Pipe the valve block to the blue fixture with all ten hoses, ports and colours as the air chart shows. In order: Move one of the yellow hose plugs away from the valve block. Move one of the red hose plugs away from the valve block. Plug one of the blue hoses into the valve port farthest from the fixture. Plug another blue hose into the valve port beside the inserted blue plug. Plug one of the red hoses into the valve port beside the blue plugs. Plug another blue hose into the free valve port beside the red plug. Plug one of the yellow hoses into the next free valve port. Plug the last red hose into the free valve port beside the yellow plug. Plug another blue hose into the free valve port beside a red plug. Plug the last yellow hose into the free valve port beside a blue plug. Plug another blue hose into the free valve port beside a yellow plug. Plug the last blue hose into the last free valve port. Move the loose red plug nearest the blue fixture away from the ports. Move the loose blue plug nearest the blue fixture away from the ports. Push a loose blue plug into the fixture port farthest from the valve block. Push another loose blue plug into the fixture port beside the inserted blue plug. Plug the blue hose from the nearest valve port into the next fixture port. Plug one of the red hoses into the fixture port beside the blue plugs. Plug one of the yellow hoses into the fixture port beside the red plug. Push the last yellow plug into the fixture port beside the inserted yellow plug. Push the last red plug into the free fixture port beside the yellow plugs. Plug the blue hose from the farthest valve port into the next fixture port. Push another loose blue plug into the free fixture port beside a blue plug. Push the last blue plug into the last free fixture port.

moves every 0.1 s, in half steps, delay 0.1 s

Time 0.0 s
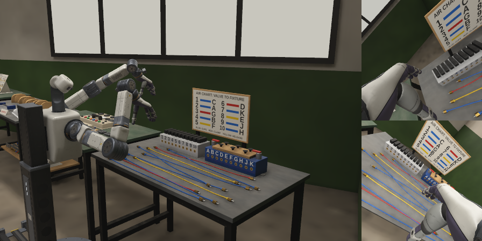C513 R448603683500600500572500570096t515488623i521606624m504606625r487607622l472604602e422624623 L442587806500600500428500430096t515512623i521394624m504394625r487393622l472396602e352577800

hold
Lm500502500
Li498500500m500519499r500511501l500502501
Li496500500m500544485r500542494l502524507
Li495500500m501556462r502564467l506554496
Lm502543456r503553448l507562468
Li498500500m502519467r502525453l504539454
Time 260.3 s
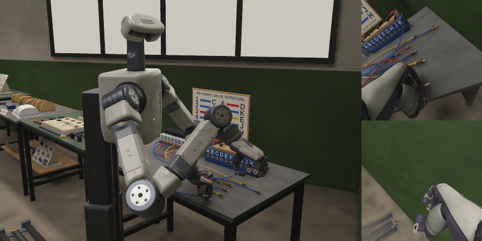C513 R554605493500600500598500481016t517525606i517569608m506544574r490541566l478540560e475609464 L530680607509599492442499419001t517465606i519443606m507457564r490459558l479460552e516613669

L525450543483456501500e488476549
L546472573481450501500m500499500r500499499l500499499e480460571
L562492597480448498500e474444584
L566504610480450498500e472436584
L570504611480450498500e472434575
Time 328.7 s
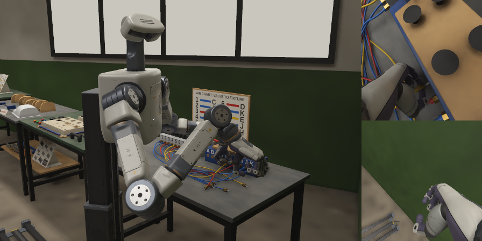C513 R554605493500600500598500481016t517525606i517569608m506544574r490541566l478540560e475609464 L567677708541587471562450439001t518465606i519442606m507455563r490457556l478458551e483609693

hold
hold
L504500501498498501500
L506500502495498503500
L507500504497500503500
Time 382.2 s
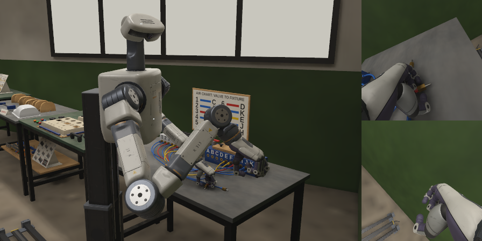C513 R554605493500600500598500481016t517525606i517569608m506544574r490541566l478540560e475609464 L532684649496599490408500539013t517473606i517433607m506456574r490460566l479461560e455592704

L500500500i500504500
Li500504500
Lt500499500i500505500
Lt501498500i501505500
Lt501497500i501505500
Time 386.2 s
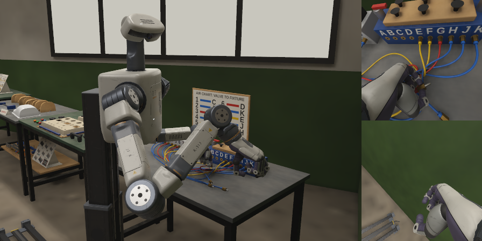C513 R554605493500600500598500481016t517525606i517569608m506544574r490541566l478540560e475609464 L541671687521589459479463409001t518464605i519441607m506455563r490457556l478459551e441619671

L510502553489448509500e549518497
L510502553489446509500
L512502553489446509500t503476484
L512502551489446509500
L512500551489446509500
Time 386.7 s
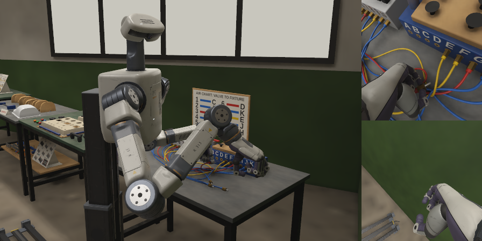C513 R554605493500600500598500481016t517525606i517569608m506544574r490541566l478540560e475609464 L544671701534587463527453416001t519464605i519441607m506455563r490457556l478459551e454625669

L512502551489450509500
L515506550489452509500
L519512549494460507500
L527522545497478503500e547490517
L532526540503490497500e536490519
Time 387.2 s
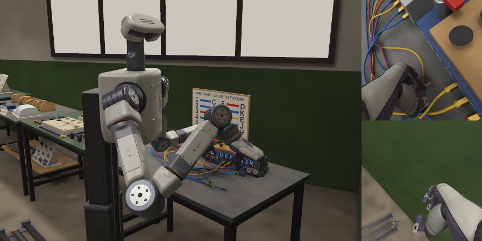C513 R554605493500600500598500481016t517525606i517569608m506544574r490541566l478540560e475609464 L549673714542586471562450439001t519464605i519441607m506455563r490457556l478459551e471627670

L534516535511494491500
L526506526512496489500
L513500514509498492500
hold
hold
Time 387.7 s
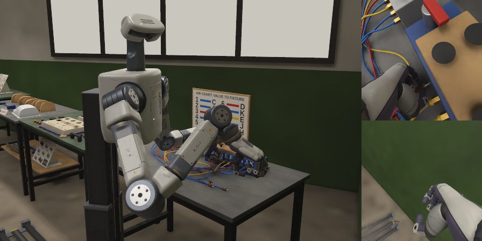C513 R554605493500600500598500481016t517525606i517569608m506544574r490541566l478540560e475609464 L555676722548585478561450439001t519464605i519441607m506455563r490457556l478459551e477625672

hold
hold
L502502499505502495500
L504504499509502490500
L504502501509502492500
L505500504
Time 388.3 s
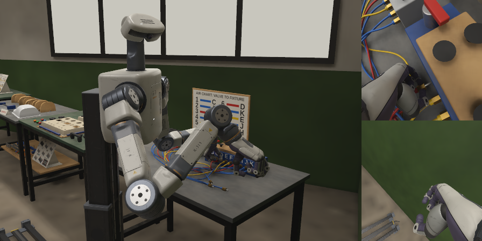C513 R554605493500600500598500481016t517525606i517569608m506544574r490541566l478540560e475609464 L556676721551584481559450437001t519464605i519441607m506455563r490457556l478459551e475626671

L507502506t502476485i506525480
L510502509
L512500510498498499500
L510498509498496501500
L507500506
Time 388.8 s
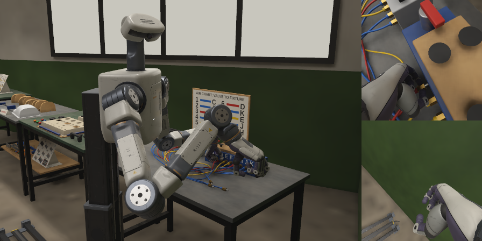C513 R554605493500600500598500481016t517525606i517569608m506544574r490541566l478540560e475609464 L558676723552583482558450436001t519464605i518441607m506455563r490457556l478459551e476626671

hold
hold
L505500505492506500500
L506500508481508501500
L509500511474506490500
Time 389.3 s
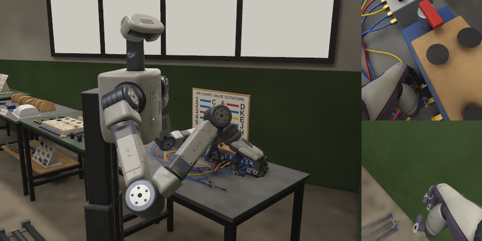C513 R554605492500600500598500481016t517525606i517569608m506544574r490541566l478540560e475609464 L558676723551583480559449438001t518464605i518441607m506455563r490457556l478459551e478625672

L511500512471500479500
L509502511462496473500
L509498511463494475500
L512498510501494511500
L514498508536494541500
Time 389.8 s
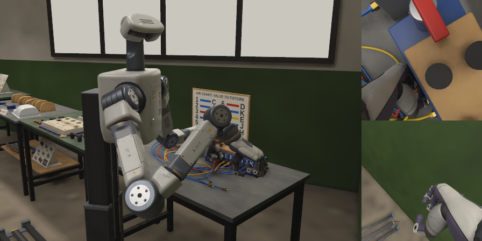C513 R554605492500600500598500481016t517525606i517569608m506544574r490541566l478540560e475609464 L559676724564565458548424457001t516464605i518442607m506455563r490457556l478459551e481624674

L514496510509496511500
L513496512467498470500
L509496513492502491500
L511496512535504529500
L512498510517506507500e495494509
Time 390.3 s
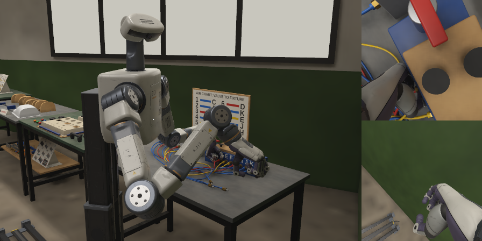C513 R553605492500600500598500481016t517525606i517569608m506544574r490541566l478540560e475609464 L560676725560570462555429456000t514464605i518441607m506455563r490457556l478459551e484623675

L511502512473506463500
L509500513468504460500
L507500510
hold
hold
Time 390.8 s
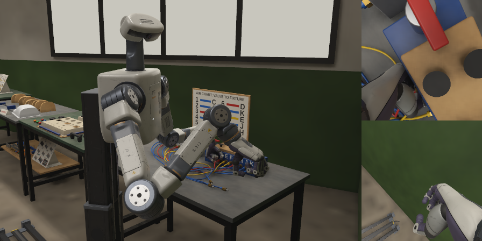C513 R553605493500600500598500481016t517525606i517569608m506544574r490541566l478540560e475609464 L561676725566561457546421459000t514464605i518442607m506455563r490457556l478459551e482623676

L503500503503504497500
L498500499504506495500t507478486
L495500496504506495500
L491500493503506497500
hold
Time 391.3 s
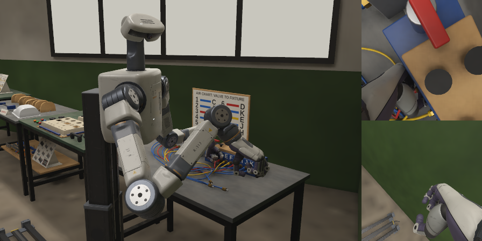C513 R554605493500600500598500481016t517525606i517569608m506544574r490541566l478540560e475609464 L560676725567560456543421456001t516464605i518442607m506455563r490457556l478459551e480624675

hold
hold
hold
L499502502503498505500
L507500506506496510500
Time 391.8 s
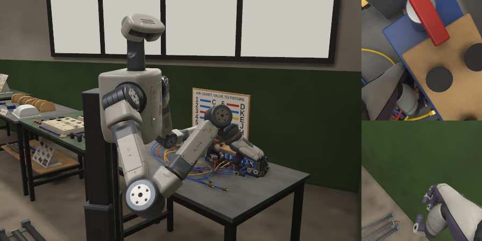C513 R554605493500600500598500481016t517525606i517569608m506544574r490541566l478540560e475609464 L560676724566561456542421454001t518465605i518442607m506455563r490457556l478459551e479624674

L508500509512496518500
L508500509517498521500
L505500505517502513500
L500500500512504503500t504482490i504519486
L498500499t501493497i501508496
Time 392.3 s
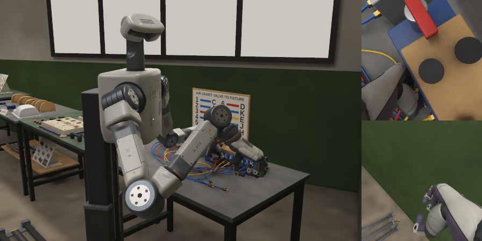C513 R554605492500600500598500481016t517525606i517569608m506544574r490541566l478540560e475609464 L560676725558573464551433447001t517465605i518442607m506455563r490457556l478459551e481623675

Lt500501500i500499500
L500500500500502500500t499503500i499497500
Lt500505500i500496500
Lt500510500i499491499m500501505r500500503l500500503
Lt500509501i499491500m500501506r500501504l500501503
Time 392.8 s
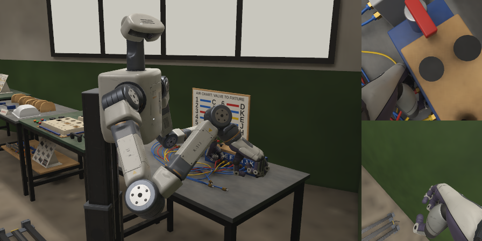C513 R554605493500600500598500481016t517525606i517569608m506544574r490541566l478540560e475609464 L560676725558573465551434445008t516469606i518438607m506455563r490457556l478459551e480623675

Lt500504500i499494500m500500507r500502507l501502506
Li500499501m500500506r500501504l500501503
L498498499t501499500m500500505r500499504
L496496501m500501504r500500502l500500502
L481482503502502501500r500500502
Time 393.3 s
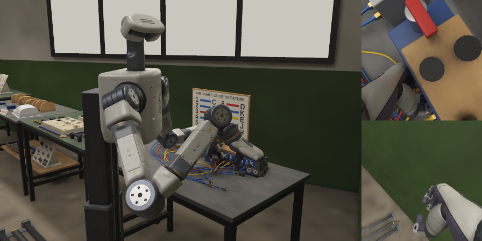C513 R554605493500600500598500481016t517525606i517569608m506544574r490541566l478540560e475609464 L560676725558573465551434445016t517475606i517431608m506456573r490458563l478460556e480623675

L468468501502506499500m500500501
L467464493507518498500r500501501l501500502
L474468480513534498500r500501501
L482470470519544497500
L485472465522550496500r500500501
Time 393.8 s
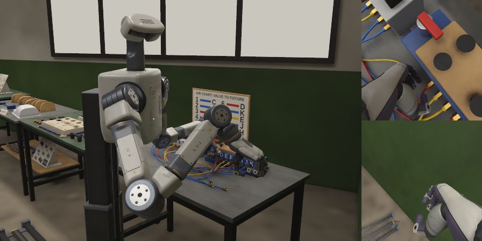C513 R554605493500600500598500481016t517525606i517569608m506544574r490541566l478540560e475609464 L553668722552576461539438432016t517475606i517432608m506456574r490460565l479460559e471624675

L484474460522554496500
L485478458522554496500e440488506
L485486456523552494500e442486506
L486494453523554494500
L488500447522554496500
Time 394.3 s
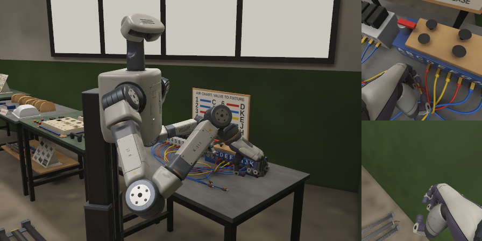C513 R554605493500600500598500481016t517525606i517569608m506544574r490541566l478540560e475609464 L548663711535583457498455411016t517475606i517432608m506456574r490460566l479460559e456621676

L491506443522552496500
L489510443522552496500
L489512443522554496500
L489510443522552496500
L487510442522552496500
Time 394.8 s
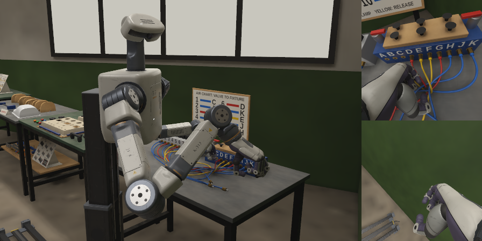C513 R554605493500600500598500481016t517525606i517569608m506544574r490541566l478540560e475609464 L545665696517591462452474416016t517475606i517432608m506456574r490460566l479460559e444618676

L488510440522554496500
L488512440522554496500e470470517
L488512440523552494500e476470520
L487512442520552495500e480472519
L489510445520548495500e488476520
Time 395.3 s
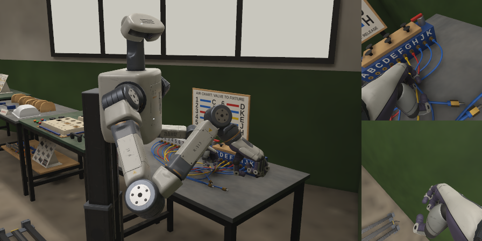C513 R554605493500600500598500481016t517525606i517569608m506544574r490541566l478540560e475609464 L541668681506597477417492445016t517475606i517432608m506456574r490460566l479460559e435611679

L491508452518542497500e493478519
L493506460513534498500
L494506469511526497500
L496504484507516498500
hold
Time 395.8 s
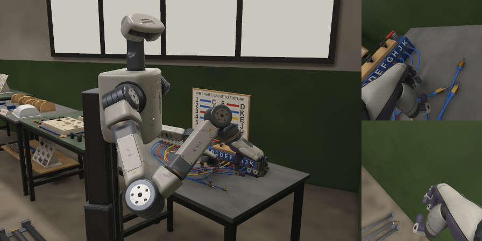C513 R554605493500600500598500481016t517525606i517569608m506544574r490541566l478540560e475609464 L539670670503599490403500475016t517475606i517432608m506456574r490460566l479460559e433606683

L500500500
hold
L501504498
L501526484500506500500
L500548469500512500500
L500556469500512500500
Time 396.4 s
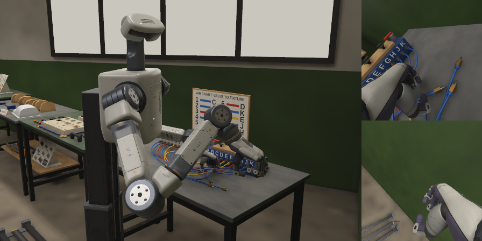C513 R554605493500600500598500481016t517525606i517569608m506544574r490541566l478540560e475609464 L538673669502599490403500478016t517475606i517432608m506456574r490460566l479460559e434607683

L500554477500510500500
L501544488
L499534496t500495500i500505500
L498520499
Lt500499500i500505500
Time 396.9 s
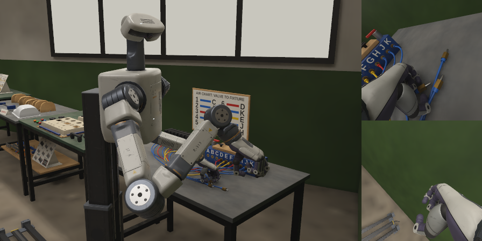C513 R554605493500600500598500481016t517525606i517569608m506544574r490541566l478540560e475609464 L539684664502600490401500485016t517475606i517432608m506456574r490460566l479460559e437611680

Lt501501500i501505500
Li501505500
Li501505500
Li500505500
Li500505500
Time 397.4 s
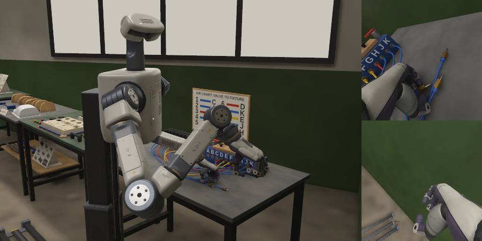C513 R554605493500600500598500481016t517525606i517569608m506544574r490541566l478540560e475609464 L539684664501600490401499485012t517475606i518440608m506456574r490460566l479460559e437611681

Li500505500
Li501506499
Lt500497499i500503498
Lt501487496i502510493m500500498r500500498l500500499
Lt502477490i504518486m500500497r500500497l500500497
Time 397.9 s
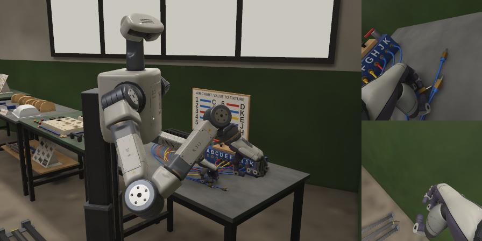C513 R554605492500600500598500481016t517525606i517569608m506544574r490541566l478540560e475609464 L539684664501600490401499485009t517475606i519446608m506457574r490460566l479460559e437611681

Lt503471485i505523481m500500497
Lt504472483i504524481m500500497r500500497l501499497
Lt504472482i506525479m500500497r500500497l501499498
Lt504472481i506527477m500500497l501499498
Lm500500497r500500497l500500498
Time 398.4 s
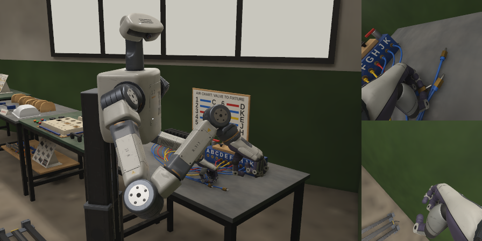C513 R553605492500600500598500481016t517525606i517569608m506544574r490541566l478540560e475609464 L538684664501599490401499485003t517469607i519446608m506456570r490460562l479460556e437610681

hold
L506514502t504473480i507529475m500500497r500499497l500500498
L506498502
L505480504m500500497r500499498l500499498
L504466509
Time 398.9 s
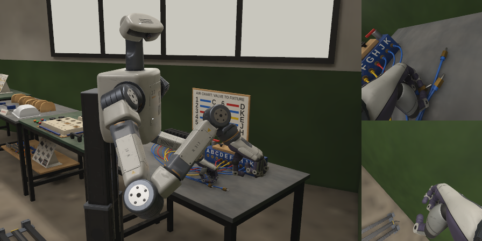C513 R553605492500600500598500481016t517525606i517569608m506544574r490541566l478540560e475609464 L538684664501599490401500485002t518467608i519444609m506456565r490459558l478459553e436610681

L498466514t503473479i507530474m500499498r500499498
L496492513
L497520512
L500534508
L501534502t502478486i505525481r500499500
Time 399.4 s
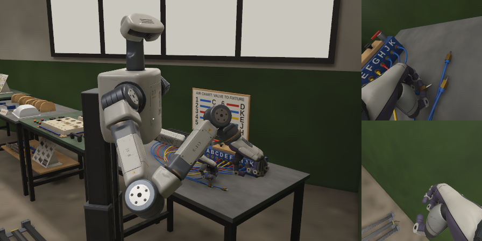C513 R554605493500600500598500481016t517525606i517569608m506544574r490541566l478540560e475609464 L538681667502600490401500484002t518467608i519444610m506455563r490458556l478459551e436608683

L500522500t501492496i502510495
Lt500501500i500499500r500501500
L496512501499500502500t500503500i499497500r500501500
Lt500506500i499495500
Lt499513500i498486498m500501505r500500503l500501501
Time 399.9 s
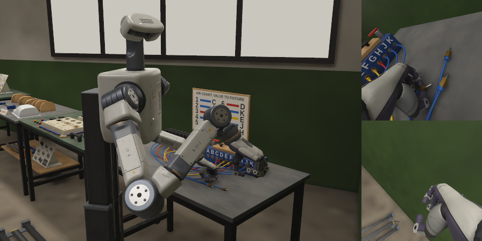C513 R554605492500600500598500481016t517525606i517569608m506544574r490541566l478540560e475609464 L538684667502599490401501485004t518468607i519442609m506455563r490458556l478459551e437609682

L500504500t499513500i498486497m500502507r500501504l501502505
Lt498511500i497487498m500501509r500501508
L498498499t499506499i499497499m500500506l500501503
L498482499t499502499i500503501m500499504l500500502
L499464504t500498499r500500502l500500502
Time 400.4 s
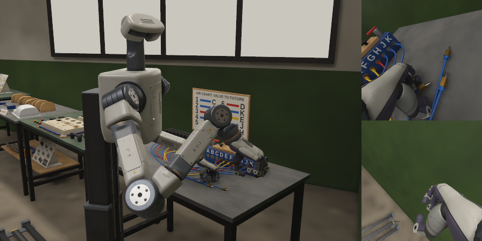C513 R554605493500600500598500481016t517525606i517569608m506544574r490541566l478540560e475609464 L538685667501599490401500485025t517482607i517427607m506457572r490460563l479461556e437609682

L498452514t500493500i500503501r500500502
L497448526i500502500m500500501l500500502
L495452532t500495501
L496462530t501497500
L499478518l501500501
